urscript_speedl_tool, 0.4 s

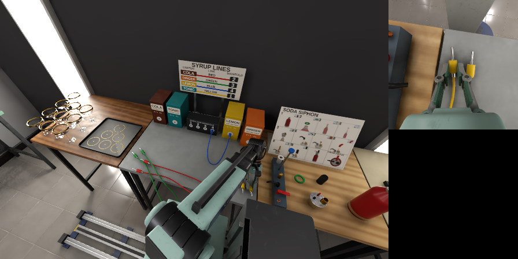R 301 836 411, -6 85 -53, -99 0 10, 17. Base. Head -73 45. Camera 857, 0 71 71, 100 0 0

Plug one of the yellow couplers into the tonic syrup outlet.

speedl(in_tool([0.015, 0.003, -0.023, 0.00, 0.00, 0.00]), a=5)
rq_move(255)
set_base([0.000, 0.000, 0.000])
set_head([0.00, 0.00])
